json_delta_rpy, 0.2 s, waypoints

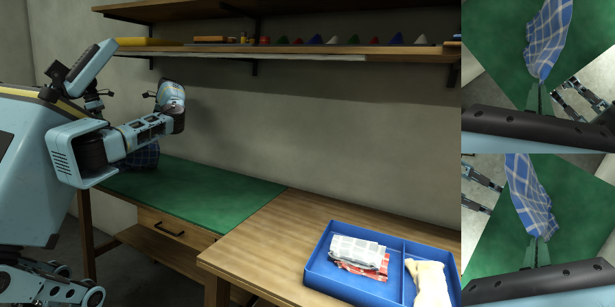R 567 -42 235, -17 23 -96, 79 62 1, 2. L 423 145 235, 18 -24 -95, -79 -61 1, 2. Base. Camera -477 -1053 513, 84 47 -27, 50 -86 5

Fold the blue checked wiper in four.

{"right": {"position": {"x": -21.0, "y": 2.0, "z": 22.1}, "rotation": {"roll": 1.7, "pitch": 1.8, "yaw": -7.9}, "grip": 0.00}, "left": {"position": {"x": 4.4, "y": 21.6, "z": 22.2}, "rotation": {"roll": -1.6, "pitch": -1.2, "yaw": -7.7}}}
